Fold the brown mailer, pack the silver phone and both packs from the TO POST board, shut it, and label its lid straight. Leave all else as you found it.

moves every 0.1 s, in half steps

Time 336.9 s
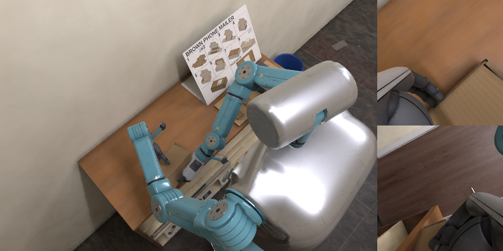C561 R473788346453588498449471419000t521544580i517548625m506544574e541715419 L452782365554572457556431454067t515494624i521413626m504412625e466736307

R483480513 Li500505500
R482484515i499500500
R482490515
R481496517 Lm501504500
R478502517 Li500503500
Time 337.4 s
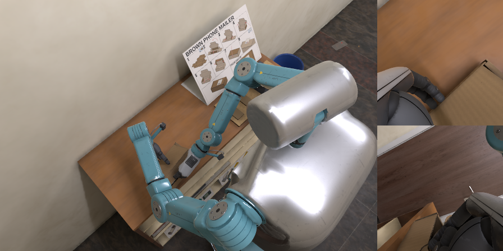C561 R469786350453588498449472419000t521544581i517548625m506544574e540711420 L452781365554572457556431454065t515494624i521414626m504414625e466736307

R482502515t499499500 Lt500501500m501502500
R490500510 Li500502500
Li500501500m500501500
Rt501501500i500499500
Lm500500499
R498498503 Li499500500m500499500
R507492495500498500500i500501500
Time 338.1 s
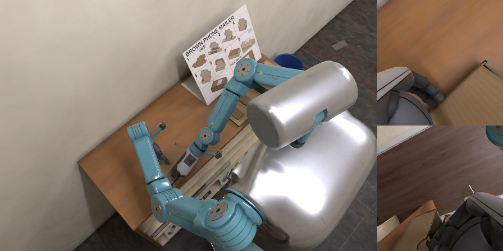C561 R468786351453588499449472419000t521544581i517547624m506544574e540712419 L452781365555572457556431455065t515494624i521414625m504414625e466735307

R516486488500496500500m501500501
R522482485i500499500 Li500500499m500499500
R522480485i500500501 Li500499500
R520476486 Lt500502500m500499500
R517474487i500501500m499500499
